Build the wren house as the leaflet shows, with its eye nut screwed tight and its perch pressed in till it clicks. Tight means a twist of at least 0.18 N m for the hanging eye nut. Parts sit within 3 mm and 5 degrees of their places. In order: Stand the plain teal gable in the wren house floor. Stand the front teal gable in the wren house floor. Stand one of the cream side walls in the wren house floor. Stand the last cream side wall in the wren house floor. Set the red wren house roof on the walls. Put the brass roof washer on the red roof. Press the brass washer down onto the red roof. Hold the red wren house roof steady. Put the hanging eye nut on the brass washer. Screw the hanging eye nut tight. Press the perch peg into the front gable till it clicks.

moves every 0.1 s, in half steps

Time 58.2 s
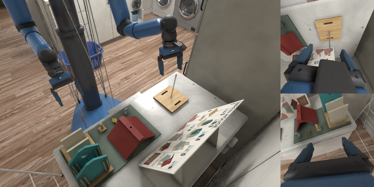C547 R419655382546568444418509443094e341608476 L540638419516596475592495539094e477612485

hold
R498496490501504499500 L496496504501506499500
R496492475504512496496 L489490512501514496500
R497488465509524490500 L487488515500526492500
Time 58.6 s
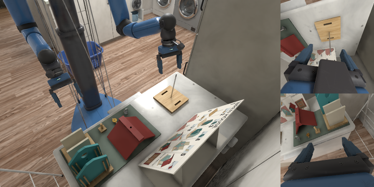C547 R419654378545569442415513449090e343608475 L539637421516595474595492532094e477612486

R494488462515536484493 L487488515501540487500
R492488464516546479500 L487490515503550484500
R494490468517552475497 L488492513505556483500
R494490471515554474500 L488492513503558481500
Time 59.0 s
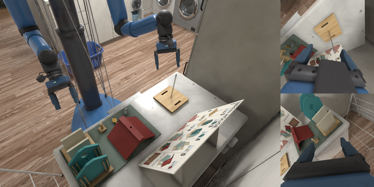C547 R417652370535569437407533485084e347611470 L536634424517594470598480492094e473614490

R493490472515556474497 L488492513502558480500
R494490471514556472500 L487494512502558480500
R493492472514556472497 L487494512503558479500
R493492472512556471500 L488496513504558477500
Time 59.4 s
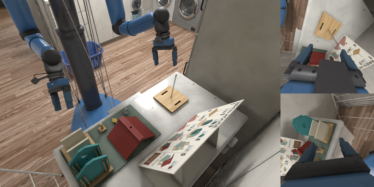C547 R416650364521570432419551528078e350613464 L533633427517592464580465451094e469615494

R493490472510556471497 L488496513504558477500
R493490472510556471500 L488496513502556477500
R493490472508556470497 L485498514502556477500
R493492472505554470500 L485500514503556476500
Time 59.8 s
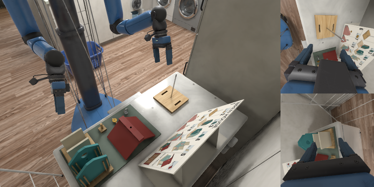C547 R414648357508571430452564560072e355615458 L530632430516589458544455422094e465616499

R493492475504556471497 L485500514503556473500
R493490475503556470500 L488502513503556473500
R494490473501556469496 L488504513503556473500
R493492475500556470500 L488506513501556472500
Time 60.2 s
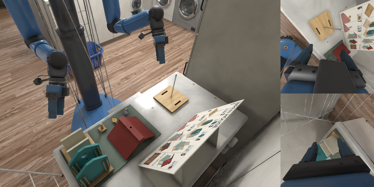C547 R413646352494572431498569572065e361617451 L527633433515586452497452412094e460617503

R493490475498556472497 L487510512501556472500
R493490475497556470500 L488510511501554472500
R494492473497556470497 L489510509500554470500
R494492473496556472500 L489512509501554469500
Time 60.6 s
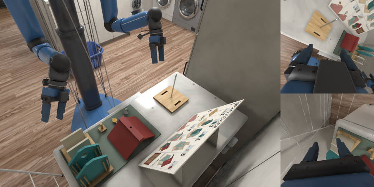C547 R411644346481573435543566562059e368617443 L525636436513583446450458424094e455617506

R493490475493556472497 L489514509501554469500
R493490475490556472500 L491514510500552467500
R493490475490556472497 L491514510500552467500
R493492478490556472500 L489514509500552467500
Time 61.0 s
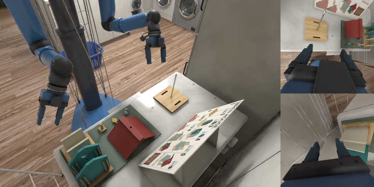C547 R409642340470574440577556530053e375616435 L523639438511580441416475452094e451617509

R493492478489556474497 L491516508498552466500
R494490476487556475500 L491518508498548466500
R496490475486556477497 L489522509498542469500
R494492476484556475500 L489524512499530480500
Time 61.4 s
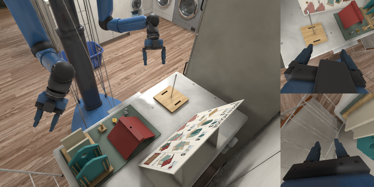C547 R408640335459575448590541487047e382614427 L520643440508577437401497484094e446616511

R494492476483556477497 L488528513501516490500
R496490478482556478500 L491522510
R496490478482556478497 L496508504499500499500
R494490476480556480500
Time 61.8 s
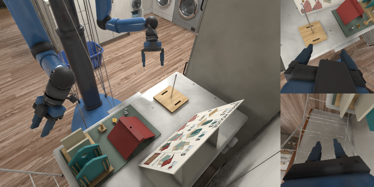C547 R407638330451576457580521444041e388610418 L519647441508576436401500488094e443616512

R496490475480556480497 L500500500
R495488469481552483500
R494486462481548486500
R495486461487534491500
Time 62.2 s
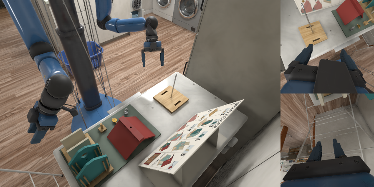C547 R406636322445576466554502416038e393605408 L519647441508576436401500488094e443616512

R496486462494516495500
R499490475
R498494490
hold
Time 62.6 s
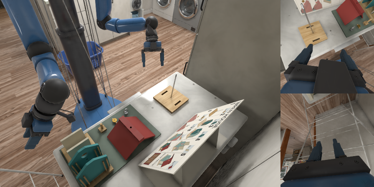C547 R405634317445577467551500414038e395601403 L519647441508576436401500488094e443616512

hold
hold
B503503506
B509512521
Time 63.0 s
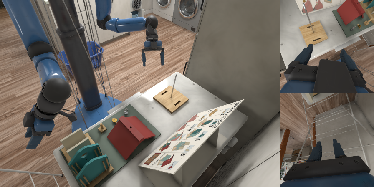C547 R408634317445577466552500415038e396602403 L520646443509576436401500487094e444616512

B516522538
B521529549
B522530551
B518525543
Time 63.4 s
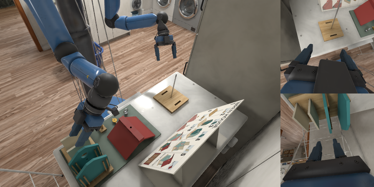C547 R451634321450576459564500423038e422602403 L543648461518576438404500472094e454616518

B511516528
R482498499
hold
hold
